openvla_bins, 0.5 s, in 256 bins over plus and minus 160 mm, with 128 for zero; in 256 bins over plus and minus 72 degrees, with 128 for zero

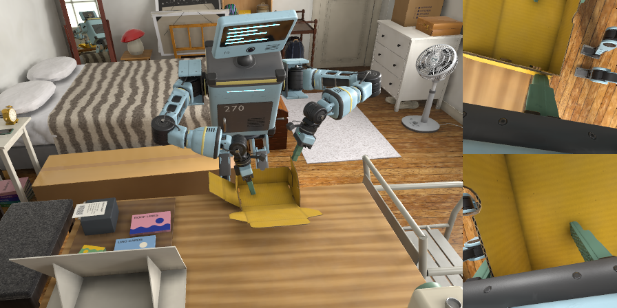R 85 135 1560, 28 82 51, 10 50 -86, 85. L 263 16 1509, -31 86 40, -10 -45 89, 0. Base. Camera 1767, -3 -84 -54

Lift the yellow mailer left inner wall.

128 128 128 128 128 128 197 139 140 72 137 136 118 0 128 128 128
